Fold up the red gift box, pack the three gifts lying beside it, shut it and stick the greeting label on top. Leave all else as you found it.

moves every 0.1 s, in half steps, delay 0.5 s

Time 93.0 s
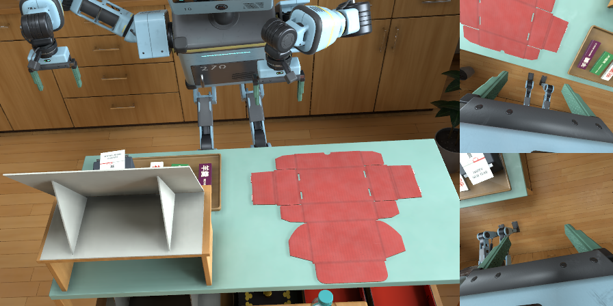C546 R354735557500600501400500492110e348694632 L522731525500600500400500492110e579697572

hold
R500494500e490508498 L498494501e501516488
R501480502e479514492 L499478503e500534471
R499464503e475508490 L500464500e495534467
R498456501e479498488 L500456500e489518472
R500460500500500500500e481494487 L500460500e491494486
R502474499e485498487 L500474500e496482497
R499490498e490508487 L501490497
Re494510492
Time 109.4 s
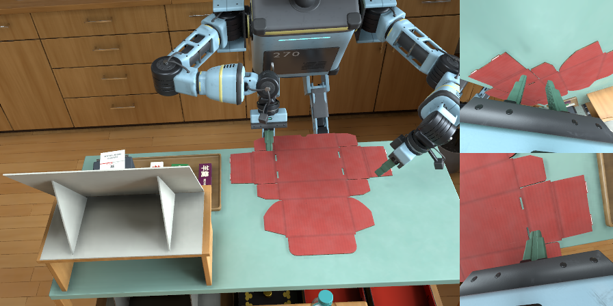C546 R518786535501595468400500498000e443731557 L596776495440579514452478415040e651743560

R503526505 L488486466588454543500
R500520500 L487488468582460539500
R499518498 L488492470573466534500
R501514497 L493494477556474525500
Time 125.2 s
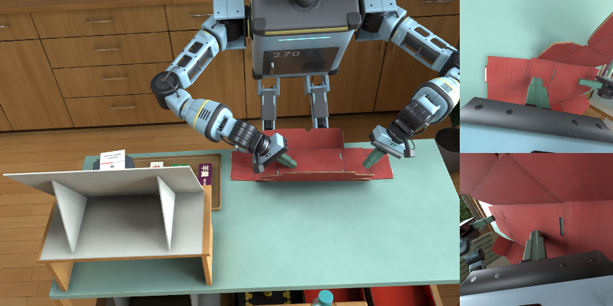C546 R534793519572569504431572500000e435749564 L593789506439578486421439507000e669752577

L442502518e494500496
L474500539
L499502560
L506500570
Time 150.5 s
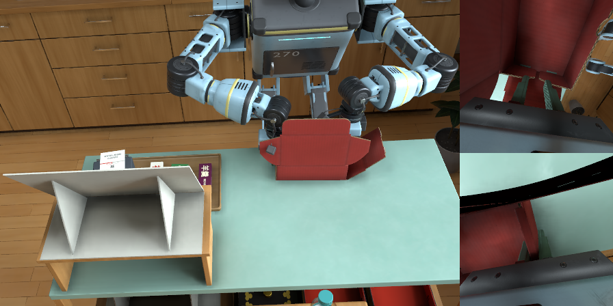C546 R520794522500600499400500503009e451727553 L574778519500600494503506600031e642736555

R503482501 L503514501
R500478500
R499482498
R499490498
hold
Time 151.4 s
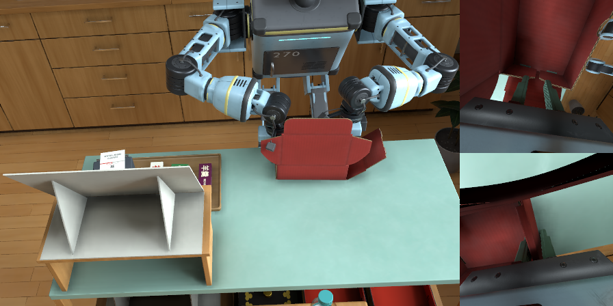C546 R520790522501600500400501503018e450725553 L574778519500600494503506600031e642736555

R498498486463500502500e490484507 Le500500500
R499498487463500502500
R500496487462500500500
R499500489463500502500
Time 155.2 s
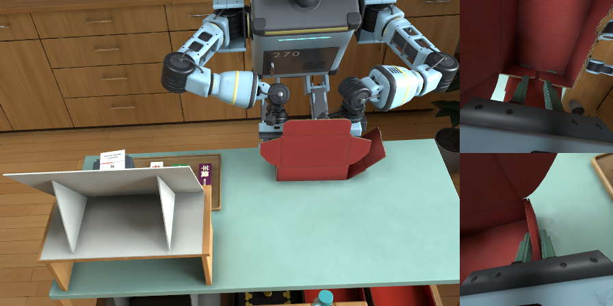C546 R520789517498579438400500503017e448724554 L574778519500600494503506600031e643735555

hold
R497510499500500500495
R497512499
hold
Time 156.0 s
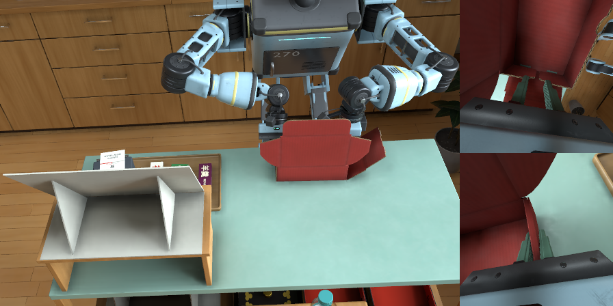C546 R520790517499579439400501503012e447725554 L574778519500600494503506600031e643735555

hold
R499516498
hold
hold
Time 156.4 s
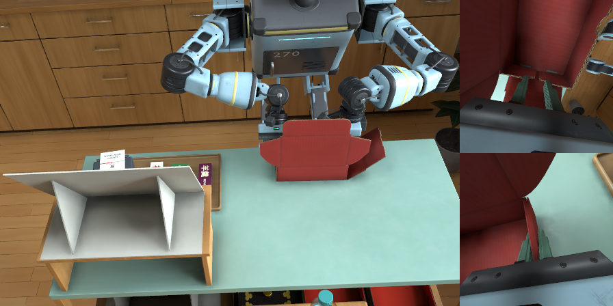C546 R520790517499579439400501503010e447725554 L574778519500600494503506600031e643735555

R500506496498498501505 L501504502
R499498494498496501500 L501496502
R498492492 L501494502
R499490494
R499492498500500500497
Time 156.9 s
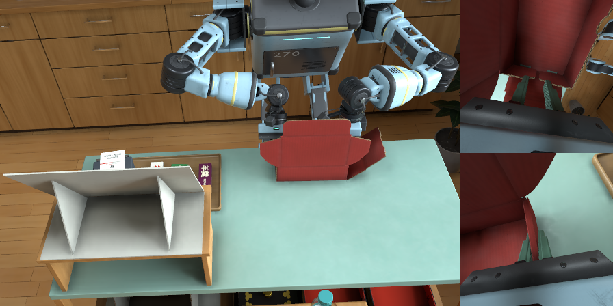C546 R520790517499579439400501503009e447725554 L574778519500600494503506600031e643735555

R500496500500500500509
hold
R501500502500500500492
R500502500
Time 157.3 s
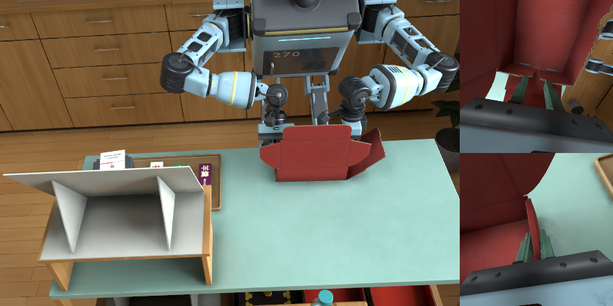C546 R520789516500579438400500501015e446724555 L574777519500600495503505600032e642734555

R500504500
R500508500
R500512500
R500516500
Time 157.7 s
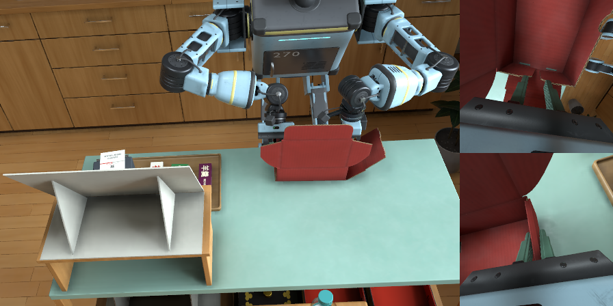C546 R520788516500579438400500501010e446724555 L574777519500600495503505600033e642734555

R500520500e507502497
R500524500e507504497
R500526500e507510497
Re505516497
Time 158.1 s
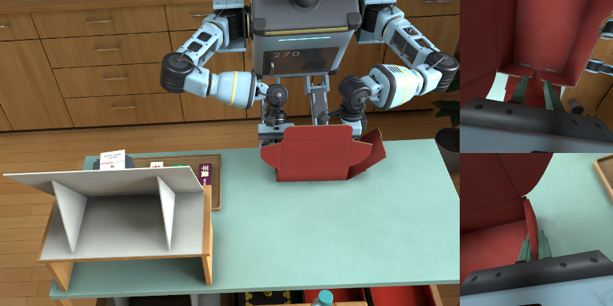C546 R520789516500579438400500501009e446725555 L574777519500600495503505600032e642734555

hold
hold
hold
hold
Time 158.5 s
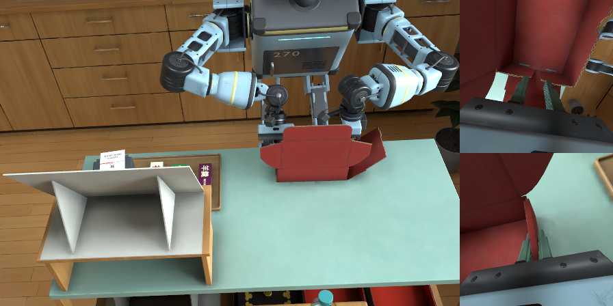C546 R520790516500578438400500501009e447724555 L574777519500600494503506600033e642734555

R498508496501500502505 L501506497504500500500
R499498494501498502500 L501508497506500499500
R499492494 L499510498506500499500
R498492496 L498510501507500501500
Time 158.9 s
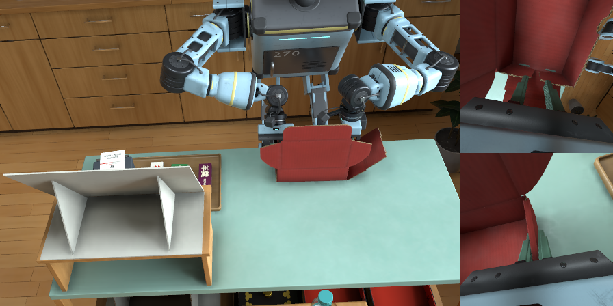C546 R520790516500579438400500501009e447724555 L574777519500600494503506600032e642734555

hold
hold
R499500498500500500497
hold
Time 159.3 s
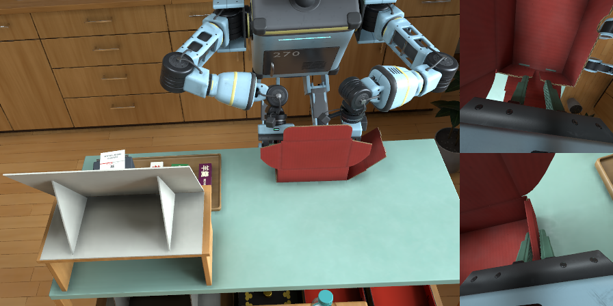C546 R520789515500579439400500500015e446724555 L575778519500600498503502600032e642734555

hold
R498500501500500500497
hold
hold
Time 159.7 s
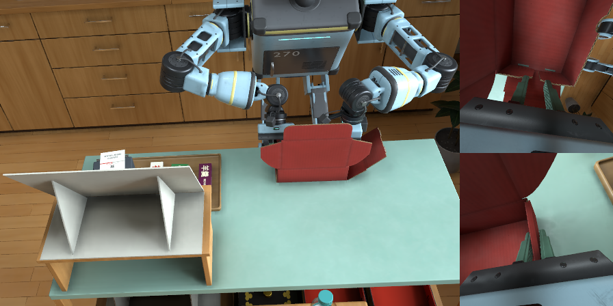C546 R520789515500579438400500500015e446724555 L575778519500600500503500600032e641735555

R499502498500500500497
hold
hold
R499508498
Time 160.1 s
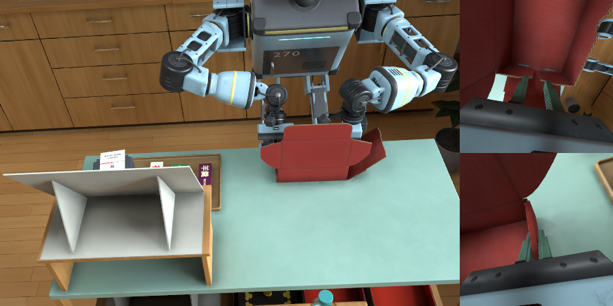C546 R520788515500579438400500499009e446724555 L575778519500600500503500600032e641735555

R500516500
R499524498
R500532500
R500534500503502501507
R500534500e505510496
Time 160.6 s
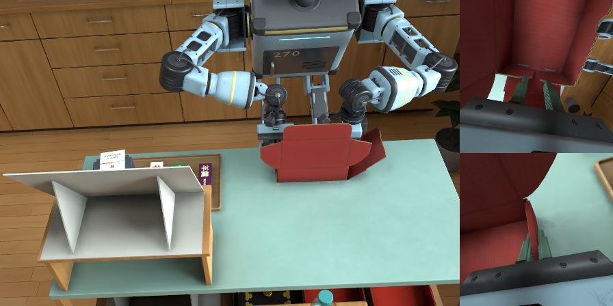C546 R520789515501579438400500499009e446724555 L574778519500600500503500600032e641735555

R499530498500500500507
hold
hold
hold
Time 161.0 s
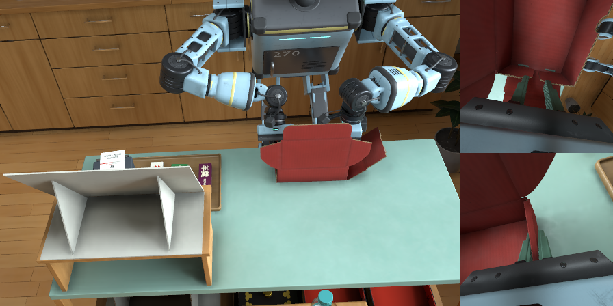C546 R520790515500579438400500500010e446725555 L574778519500600500503500600032e641735555

hold
L499478498
L504450498503496501521
L524430500511476510500e521468508
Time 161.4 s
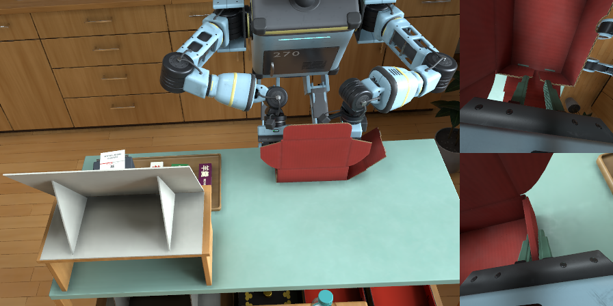C546 R520791515500580440400500500010e447725555 L574778519500600500503500600031e641735555

L549432501523454520500e553460524
L571444500531434529500e575476538
L581462499536424534500e585508551
L590482500537420536500e591524561
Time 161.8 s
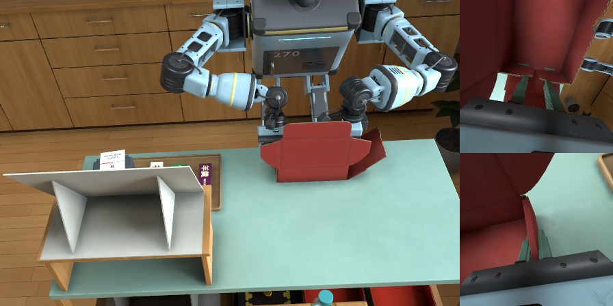C546 R520791515500580440400500500010e446725555 L575773519499600500502500600033e641733554

L592498499537420538500e591530572
L590520500539418537500e583546578
L583538499539418537500e576552586
L566560500539418537500e569544591
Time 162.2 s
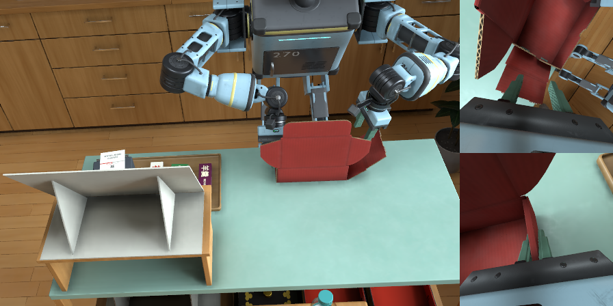C546 R520791515500580440400500500010e446725555 L589761520475596515461476589052e656729562

L544576499536424534500
L522578499524448524500
L502572499512474512500
L490558498504490505500
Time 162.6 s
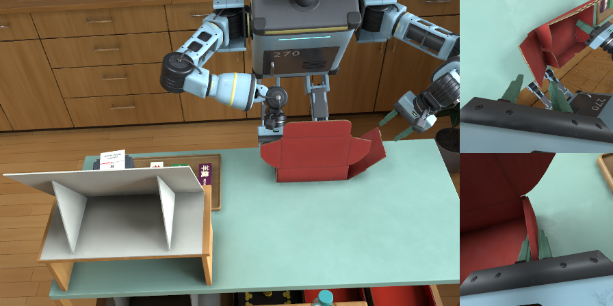C546 R520791515500580440400500500010e446725555 L608764520440579514431440541052e674738579

R498524496 L490540498
L493520499
L496508497
hold
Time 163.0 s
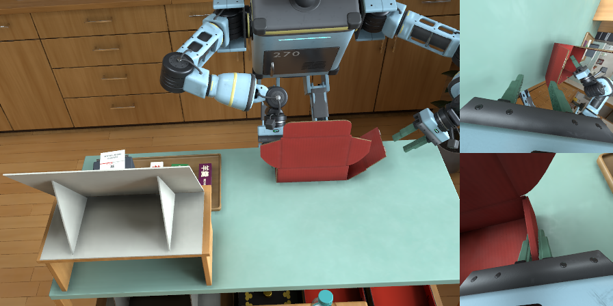C546 R520791515500580440400500500010e446725555 L614779521424565500435424500052e682745592

hold
hold
hold
hold
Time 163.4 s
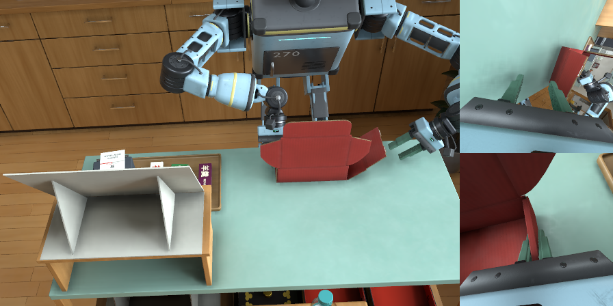C546 R520791515500580440400500500010e446725555 L612785521423564500436423500052e681747592

L500502496
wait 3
L494492496
L482484495
L455486494
L434492496
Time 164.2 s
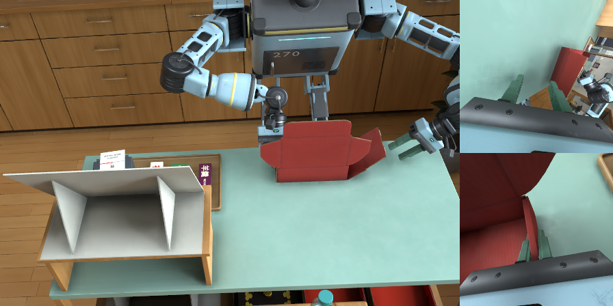C546 R520791515500580440400500500010e446725555 L612785520424565500435424500052e681747592

L439490498
L454482497e490494483
L450472497e487486477
L432466496
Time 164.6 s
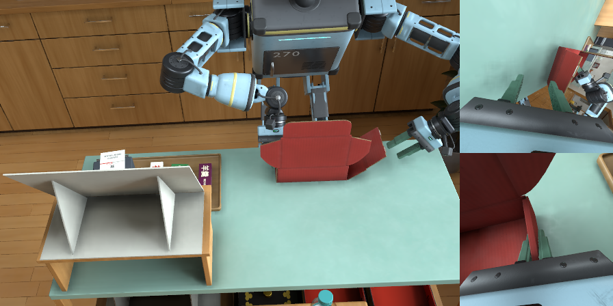C546 R520791515500580440400500500010e446725555 L608782520424564500436424500052e680747590

L420474498
L417488497
L413496499
L419500496502500495500
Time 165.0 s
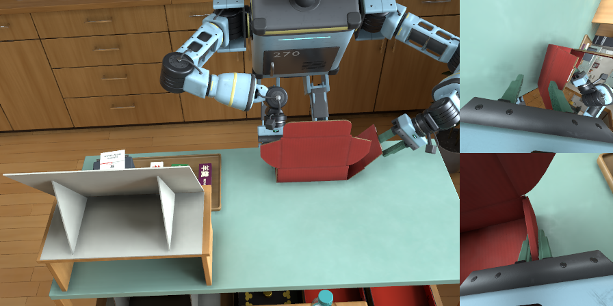C546 R520791515500580440400500500010e446725555 L596778520424564499436424500052e677746585

L442510498502500466500e451462441
L468516497500500434500
L484522499499500419500
L492526497500500420500
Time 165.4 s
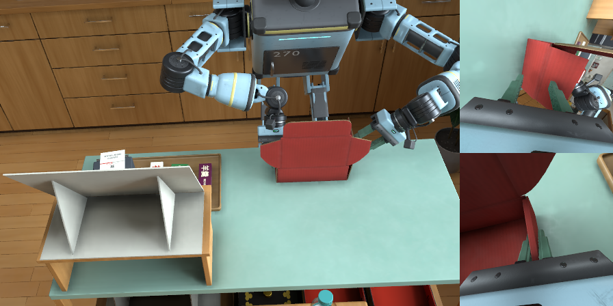C546 R520791515500580440400500500010e446725555 L578774520424564500436424499052e670747577

L500532496500500429497
L505538496502500442494e422464461
L510542498501500460500
L512540497499500474490
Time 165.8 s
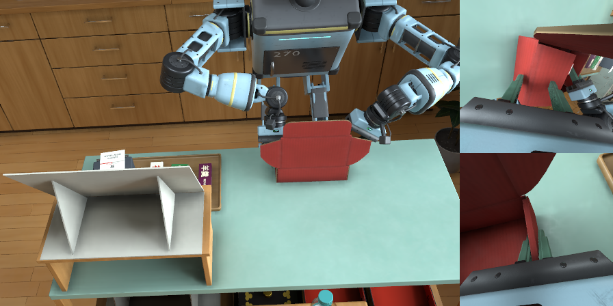C546 R520791515500580440400500500010e446725555 L569776520454589500411454499052e657735563

L514538498496500486500
L518532496489500494490
L516522492479500499500
L514512487471500500487
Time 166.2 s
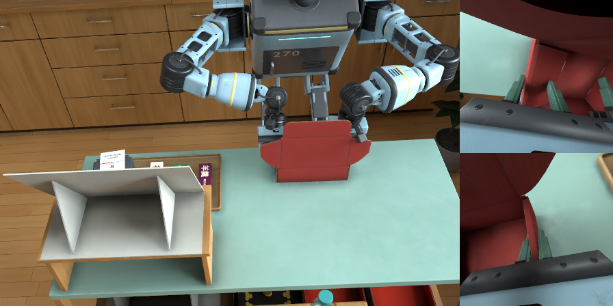C546 R520791515500580440400500500010e447724555 L569783519494600500400494499046e641728554

L514510482466498498500
L515508480464498495500
L514508478462498494500e511492506
L510508480461498496500
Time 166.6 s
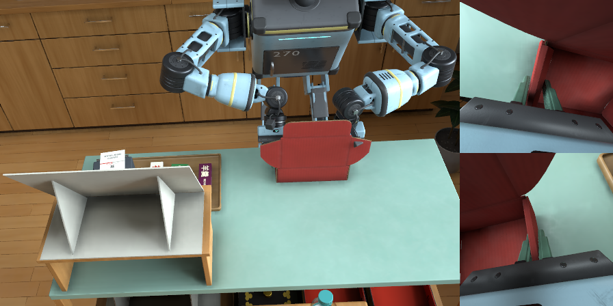C546 R520791515501580440400500500010e446724555 L571788519500600491400499499028e642729554

L510506480463498495500
L508504483465498496500
L508500485470498497500
L507500488477498498492
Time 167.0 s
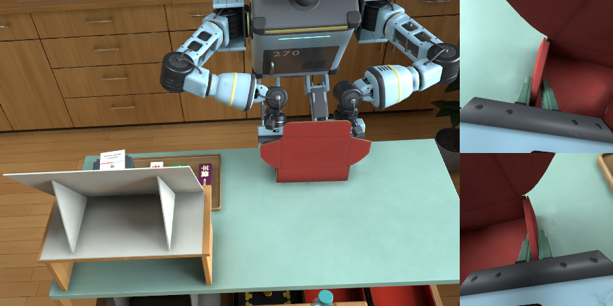C546 R520791515500580440400501500010e447725555 L572788517499594466400498500018e646728556

L507502488486498498490
hold
hold
hold
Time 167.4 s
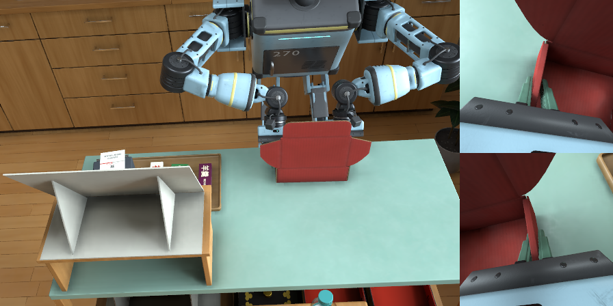C546 R520791515500580440400501500010e447724555 L572788515499584446400499499016e647729557

L504506494499498498497
hold
hold
L502512495
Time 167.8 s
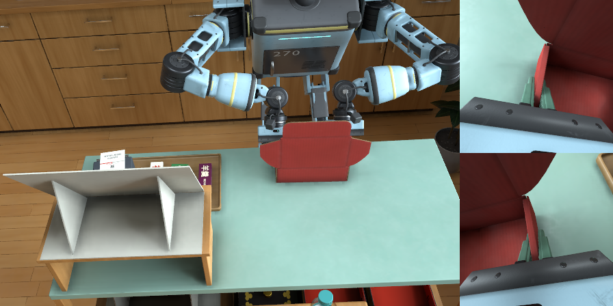C546 R520791515500580440400500501010e447724555 L573787514500579439400499500009e648730557

L502518495
L502526495500496500507
L504532494500496500507
L504534494502498499500e496510497
L502530495501498497507
L504528494499498498500
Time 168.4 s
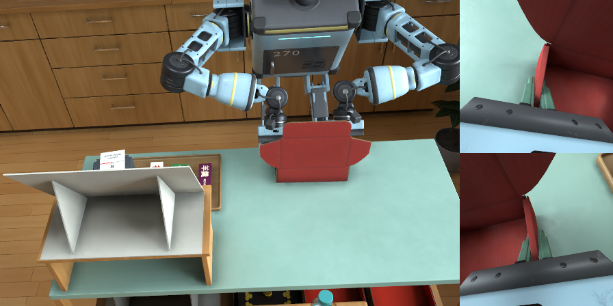C546 R520791515500580440400500501010e447724555 L573787514500579438400500500010e648730557

hold
hold
R498510496494498501524 L504512494497498499524
R498498496 L504502494
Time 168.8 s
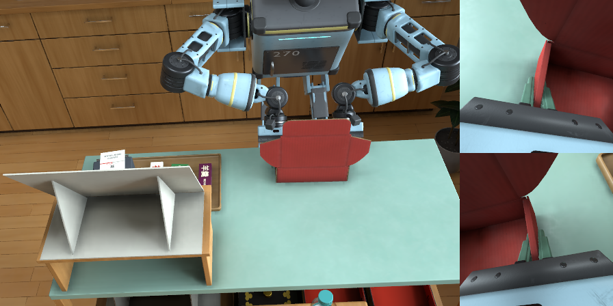C546 R520791515500580440400500501010e447725555 L573790515500579439400500500010e647731557

R498488496 L503490492
R501474497 L502482495496500500506
R502430504e494456507 L499466503
R495388509e486430518 L500454509e499486503
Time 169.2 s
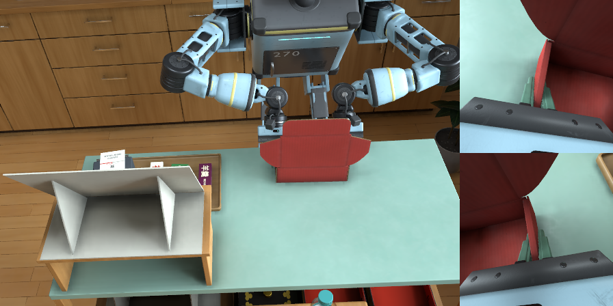C546 R520791515500580441400500500013e446725555 L573790515500580440400500499023e647731557

R468382517500500500500e459434535 L499448512e501466502
R432406525e429456555 L500450513
R397448530e401484577 L501450513
R375482530503500501521e388508596 L505448511502498499500
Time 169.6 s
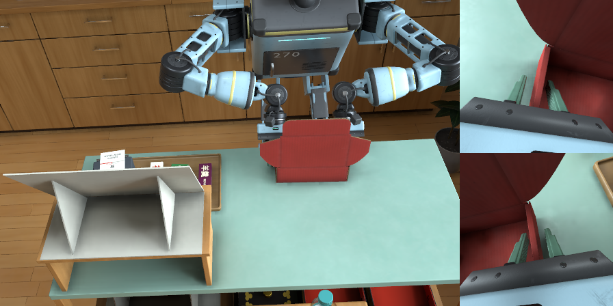C546 R519787515500579439400500500034e446724555 L573787514500579439400500499040e648730557

R366502525513500500500e395526606 L511454510508494507500
R365506514525500502500e414526604 L519454509517490518500
R368510496534500502500e436520590 L530460508533484533500
R368514482538498502500 L536466507546478547500
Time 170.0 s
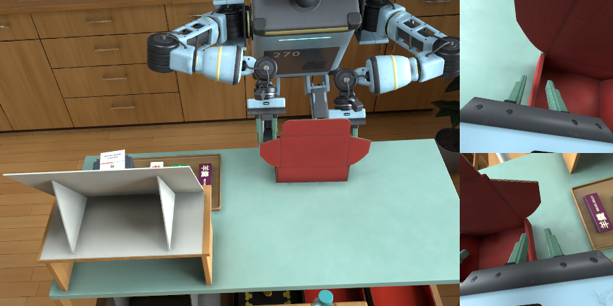C546 R510764519500579438400500500034e437711562 L573776516500579438400500499040e649723558

R370514472540498501500 L542474505551476553500
R369516471540498501500 L546478503553476552500
R368516469540498501500 L547478500553476552500
R371516470540498501500e513492476 L545476497554474554500
